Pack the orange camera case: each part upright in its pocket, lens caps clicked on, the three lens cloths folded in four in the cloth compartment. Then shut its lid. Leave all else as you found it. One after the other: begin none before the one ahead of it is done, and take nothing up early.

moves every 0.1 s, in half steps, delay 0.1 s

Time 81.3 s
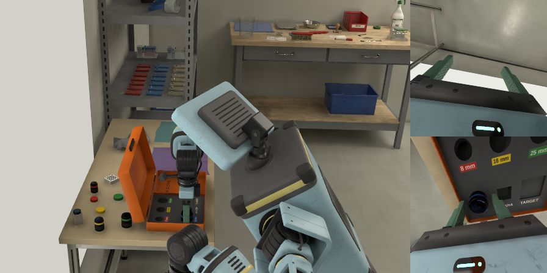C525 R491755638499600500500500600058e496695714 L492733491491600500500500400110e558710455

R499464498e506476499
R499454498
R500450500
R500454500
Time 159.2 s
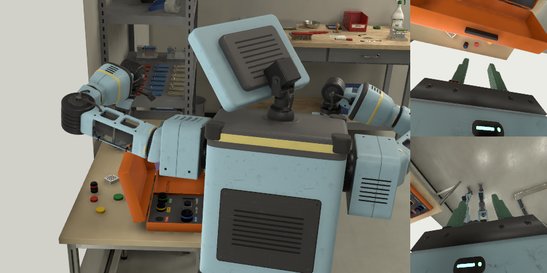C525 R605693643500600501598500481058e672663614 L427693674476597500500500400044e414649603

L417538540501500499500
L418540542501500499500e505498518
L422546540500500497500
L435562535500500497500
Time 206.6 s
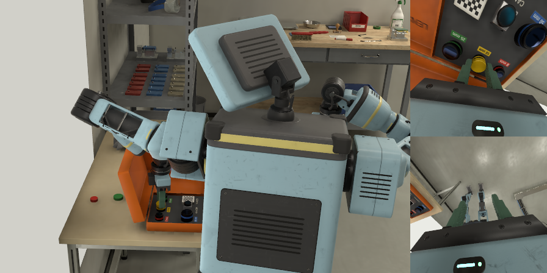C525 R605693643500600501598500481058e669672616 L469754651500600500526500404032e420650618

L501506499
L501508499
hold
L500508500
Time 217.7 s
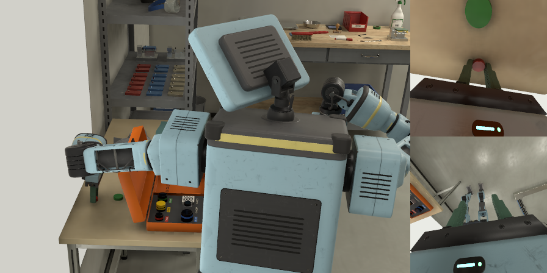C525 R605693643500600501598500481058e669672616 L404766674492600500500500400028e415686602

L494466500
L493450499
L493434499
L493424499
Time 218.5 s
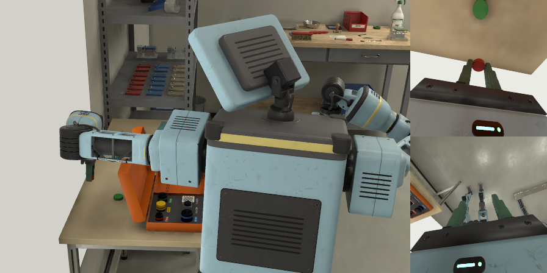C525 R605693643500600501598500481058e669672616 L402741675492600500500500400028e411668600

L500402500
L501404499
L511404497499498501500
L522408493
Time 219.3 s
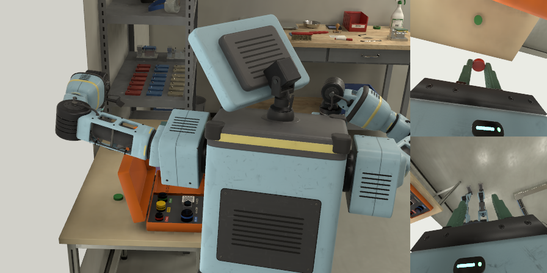C525 R605693643500600501598500481058e669672616 L410702673492600500502500400028e412650596

L588462481500492500500
L591466480499492499500
L591476480499492499500
L594486480499492499500
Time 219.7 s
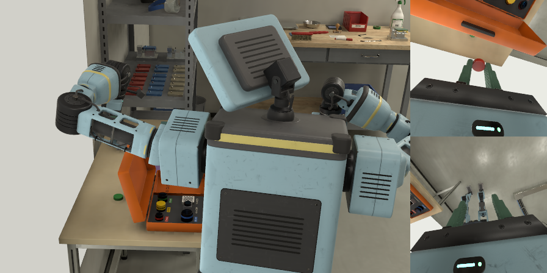C525 R605693643500600501598500481058e669672616 L429693670491600499508500400028e413645596

L595494479500492500500
L597502480501492499500
L597508480500490497500
L594516478500490497500
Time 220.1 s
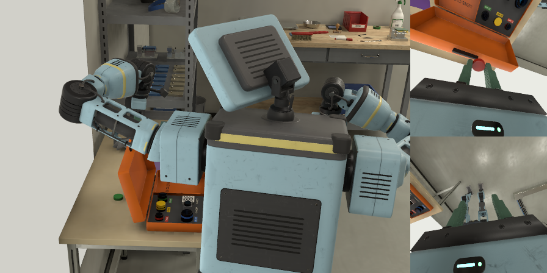C525 R605693643500600501598500481058e669672616 L446691666490600499513500401028e416636599

L582534475501490499500
L567554472501490499500
L544576470500490497500
L522588474500490497500
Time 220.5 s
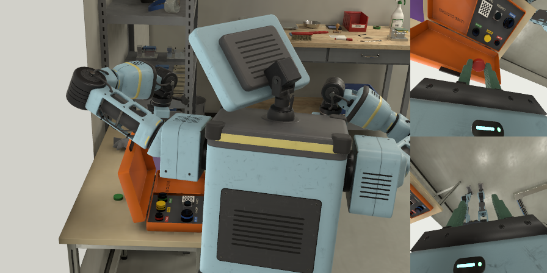C525 R605693643500600501598500481058e669672616 L467698660491600498521500402028e421629604

L509596473500492500500
L505594474500492500500
L504590471501494499500
L501584469501494499500
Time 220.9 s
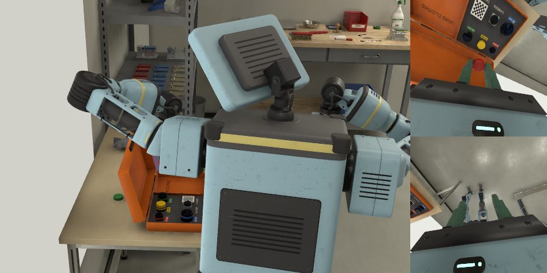C525 R605693643500600501598500481058e669672616 L470715654491600497527500404028e420634608

L499576466
L497568465500498500500
L498560463
L496556463
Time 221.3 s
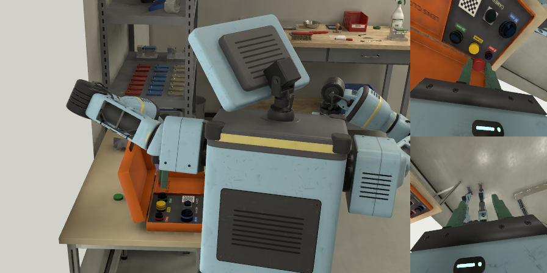C525 R605693643500600501598500481058e669672616 L470734646492600497531500405028e419641611

L494552465
L494548468
L496538478
L497530486
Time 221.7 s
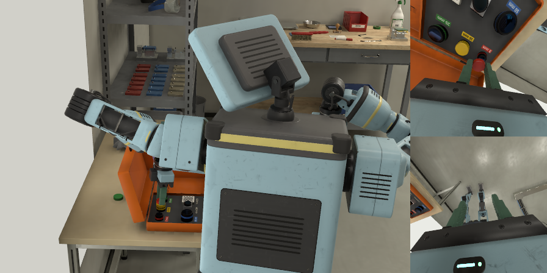C525 R605693643500600501598500481058e669672616 L470744639492600497531499405028e417648610

L495526490
L497522492
L498514496
L500506500
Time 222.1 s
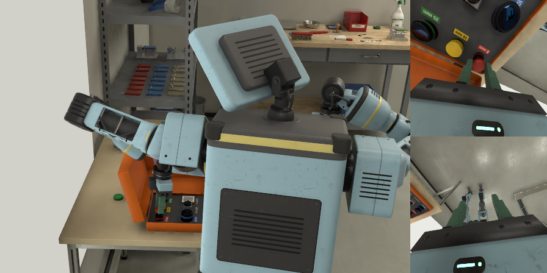C525 R605693643500600501598500481058e669672616 L469751636492600497531499405028e417651611

hold
hold
hold
L500502500
L500504500
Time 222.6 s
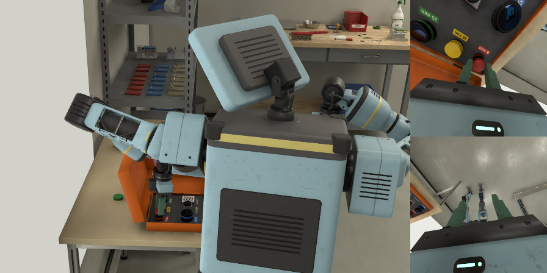C525 R605693643500600501598500481058e669672616 L469752636492600497531500405028e417651611

L499508501
L499510501
L500510500
L501506501
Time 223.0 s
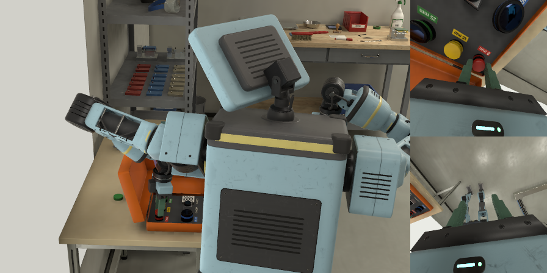C525 R605693643500600501598500481058e669672616 L469754636492600497531499405028e417652612

L501504501
L500504500
L500504500
L500504500
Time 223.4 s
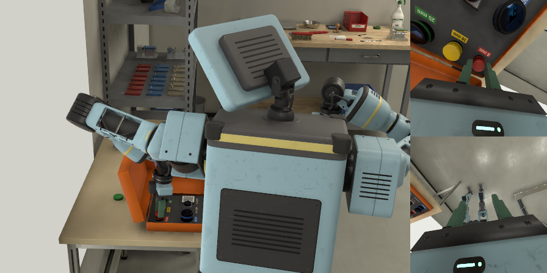C525 R605693643500600501598500481058e669672616 L469755636492600497531499405028e417652613

L500504500
L500504500
hold
hold
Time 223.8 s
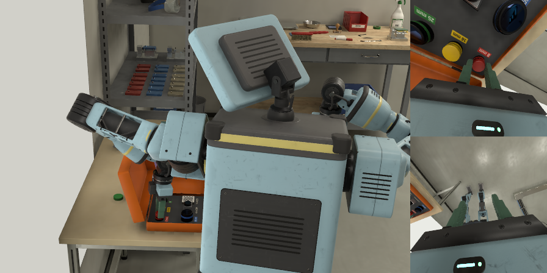C525 R605693643500600501598500481058e669672616 L469755636492600497531500405028e418652614

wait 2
L500506500
L500508500
L500510500
L500510500
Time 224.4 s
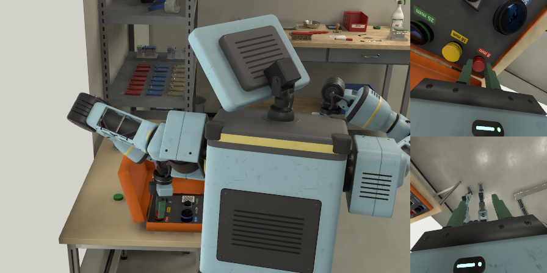C525 R605693643500600501598500481058e669672616 L469755636492600497531500405028e418652614

L500512500
hold
hold
L499512499
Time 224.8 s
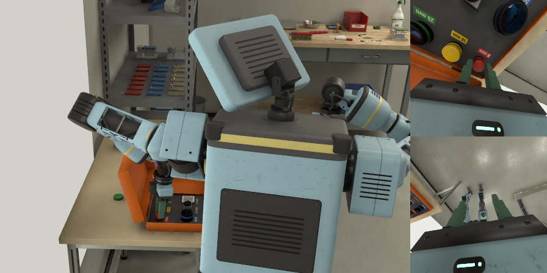C525 R605693643500600501598500481058e669672616 L469756636492600497531500405028e418652615

hold
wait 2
L500510500
L499506499
L499502499
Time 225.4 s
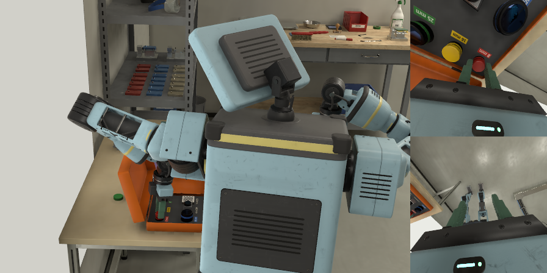C525 R605693643500600501598500481058e669672616 L469756636492600497531500405028e418652615

L499498499
L500494500
L500494500
hold
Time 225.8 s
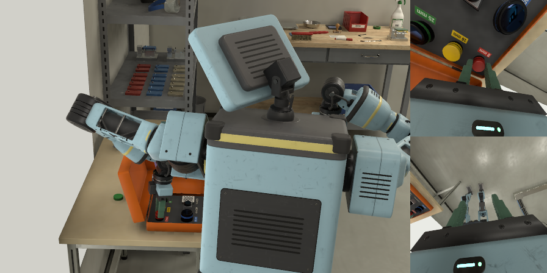C525 R605693643500600501598500481058e669672616 L469755636492600497531500405028e417653613

hold
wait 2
L500502500
L500504500
L500504500
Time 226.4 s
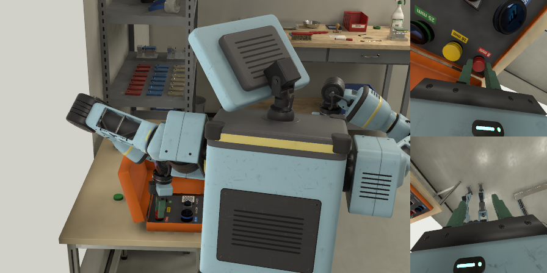C525 R605693643500600501598500481058e669672616 L469755636492600497531500405028e417652613

L500504500500500500510
L500502500500500500509
hold
hold
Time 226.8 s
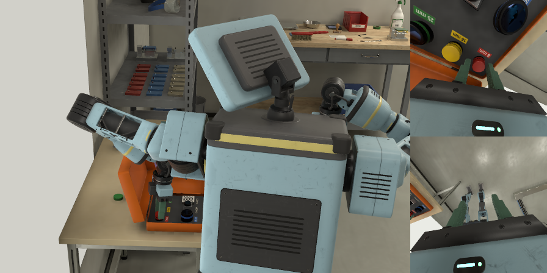C525 R605693643500600501598500481058e669672616 L469756636492600497531500405037e418653614

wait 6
L500492500
L500482500
L499462501
L502446507500498500500
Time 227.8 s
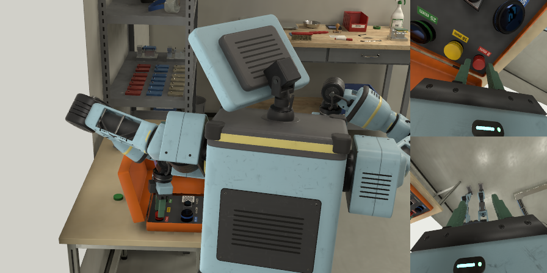C525 R605693643500600501598500481058e669672616 L469753636492600497531500405037e417652612

L508432527500492500500
L510424545499486501500
L511418556499482501500
L511416556499478501500
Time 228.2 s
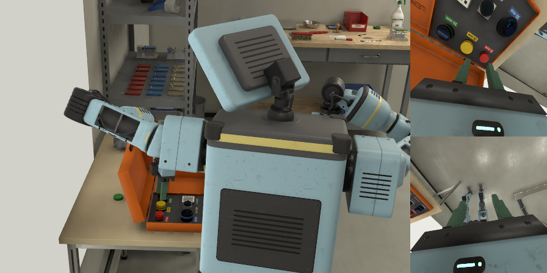C525 R605693643500600501598500481058e669672616 L470738643492600496538500407037e417646609

L509412549499472501500
L506410541499468501500
L503412535499468501500
L501414531500466503500
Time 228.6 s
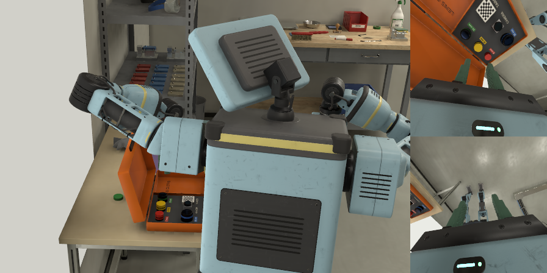C525 R605693643500600501598500481058e669672616 L471719654492600494556499417037e421636611

L500418530499466504500
L498420528497466503500
L492434523499466501500
L487448520499466501503
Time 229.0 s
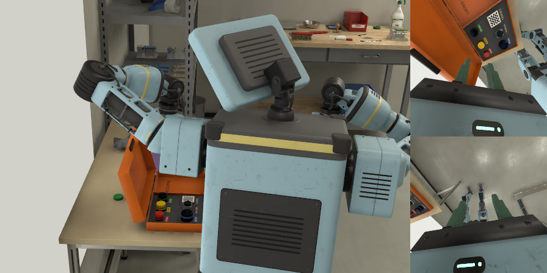C525 R605693643500600501598500481058e669672616 L471701660492599491575500434037e425626610

L479462516499466501500
L477472514499466501500
L475478512500464500500
L472484513500466500500
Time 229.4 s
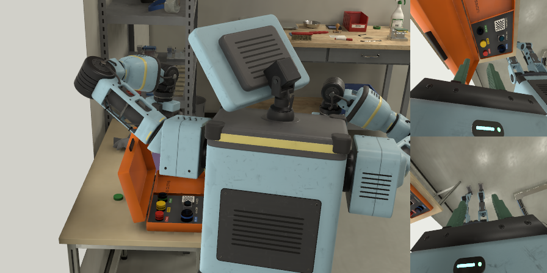C525 R605693643500600501598500481058e669672616 L467693663494599488590500456040e426623608

L469488510500466500500
L468490508499466501503
L468492508500466500500
L468494508500466500504
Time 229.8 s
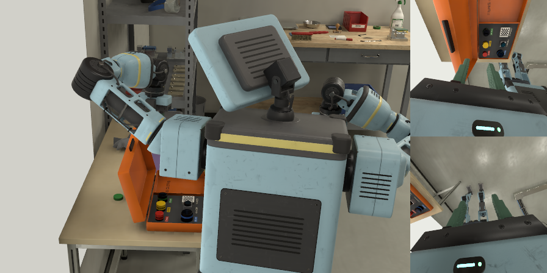C525 R605693643500600501598500481058e669672616 L460691665498599486598500480043e425623606

L468496508500466500500
L468494508501466501500
L466494507501466501500
L465494509500466500503
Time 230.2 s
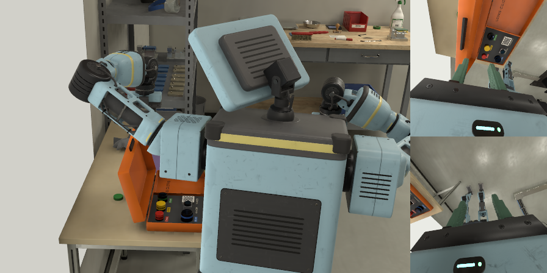C525 R605693643500600501598500481058e669672616 L453689667501599487600500506044e424624604

L468498508500466500500
L469500510500466500500
L469498510500466500500
L469500510499466501500
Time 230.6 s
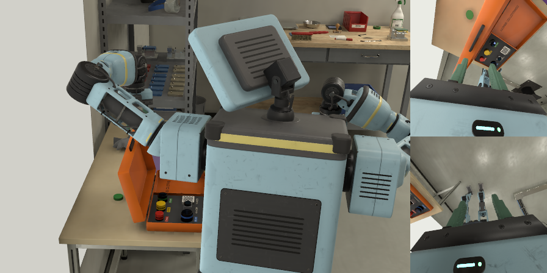C525 R605693643500600501598500481058e669672616 L446689669505599487595499531047e422625602

L469502510499464501500
L471504508500466500503
L471504508501466501500
L472506510501466501500
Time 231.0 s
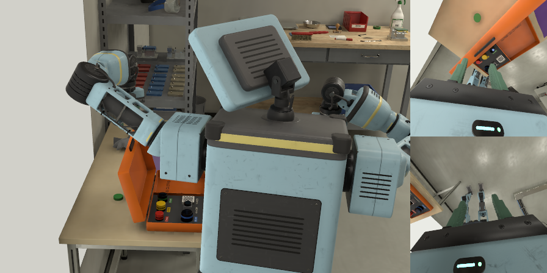C525 R605693643500600501598500481058e669672616 L439690671508599488584500555050e422625602

L472508510500466500500
L472510510500466500500
L472512510500466500500
L472512510500466500500
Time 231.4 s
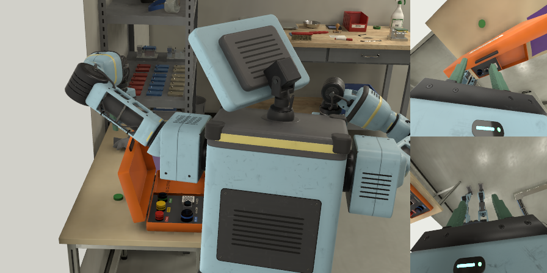C525 R605693643500600501598500481058e669672616 L433691673510599491567500575050e422626601

L474512511500466500500
L474514511501466501500
L475518510500466500500
L475520510500466500500
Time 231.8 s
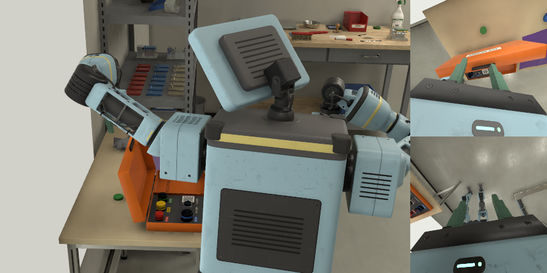C525 R605693643500600501598500481058e669672616 L428694675512599493548500588050e421627602

L475526510500466500500
L476534511500466500500
L481554509501468499500
L485574508501470499500
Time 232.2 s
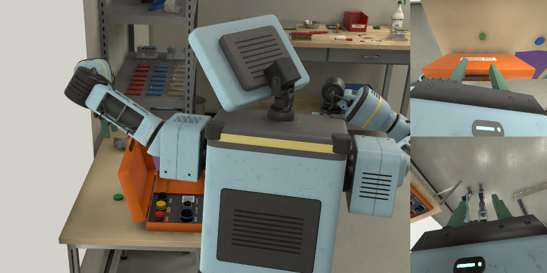C525 R605693643500600501598500481058e669672616 L422701677514599497521500598050e421629603

L492590506500476497500e486542512
L499596504500482497500e487548518
L503596503500486497500e489546517
L506590503500490497500e492544517
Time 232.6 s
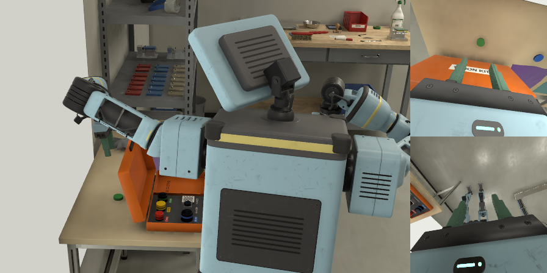C525 R605693643500600501598500481058e669672616 L421721678516599499504500600050e418637606

L506580503501494499500
L507576501500496497500
L509570502
L510570501500500497500
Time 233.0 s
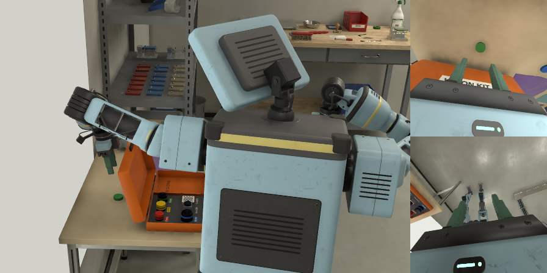C525 R605693643500600501598500481058e669672616 L422738678518598500500500600050e417646610

L511570502
L511566502503500497500
L507548501
L503528500501500499500
